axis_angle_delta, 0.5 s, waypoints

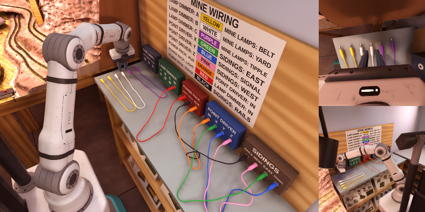R 494 424 50, 1 25 -97, 100 -5 -1, 21. Camera 150 -527 727, 36 62 -69, 86 -52 -2

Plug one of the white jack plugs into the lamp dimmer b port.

position: 0.0 0.1 -3.5; rotation: -0.15 -0.03 -0.99 0.1
